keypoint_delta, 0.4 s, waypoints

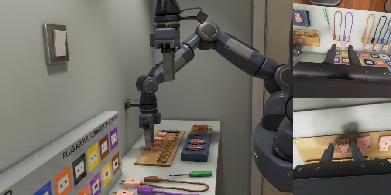R -6 380 1124, 0 100 0, 25 0 97, 42. L 56 91 796, 1 100 0, -25 0 -97, 30. Base. Camera 417, -1 18 98, 100 5 0

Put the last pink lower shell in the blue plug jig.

R501511501501500499500500499 L500500500 B500500500
